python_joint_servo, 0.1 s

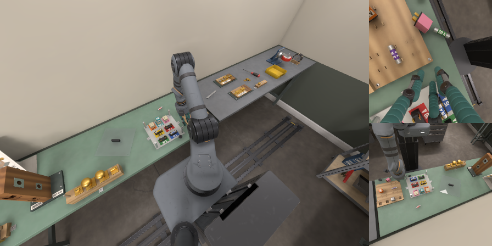R joints 35 -19 57 110 -25 31 -114, 456 -205 63, -23 -8 -97, -92 -29 24, 29. Torso joints 870. Base. Camera -1 129 885, 47 -32 -82, -56 -83 0
arm.servo_j([0.603, -0.329, 0.988, 1.917, -0.444, 0.535, -1.998])
arm.gripper.move(0.029)
torso.move(0.870)
base.move(0.000, 0.000, 0.000)

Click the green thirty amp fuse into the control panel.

arm.servo_j([0.641, -0.229, 1.023, 1.805, -0.304, 0.687, -2.079])
